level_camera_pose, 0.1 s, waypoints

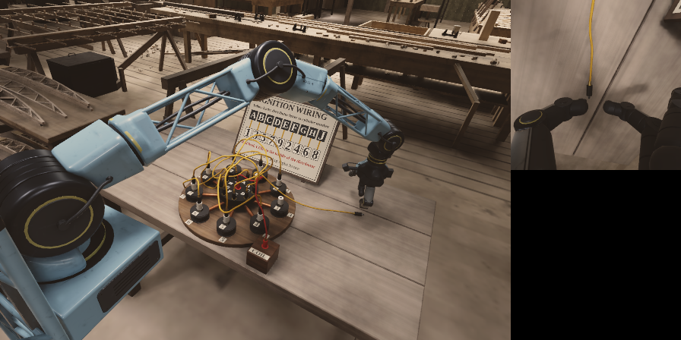R 435 685 852, 1 100 10, 16 -10 98, 23, tips 0 -25 158, 30 125 157, 0 22 160, -30 124 157. Base. Camera 1621, 3 56 83, 100 -6 0
R609671463501600510516490598023t500500500i500500500m500500500r500500500 B500500500

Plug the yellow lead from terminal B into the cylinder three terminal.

R609674463502599510516490598023t500499499i500499500r500499501 B499500500
